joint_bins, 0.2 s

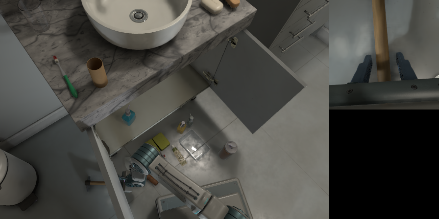R joints -37 87 6 96 -29 -33 -11, 387 397 26, 14 55 -83, 97 -24 0, 44. Torso joints 26. Camera 128 266 1496, 41 -15 -90, -24 -97 5

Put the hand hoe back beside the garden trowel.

128 128 128 128 128 128 128 10 128
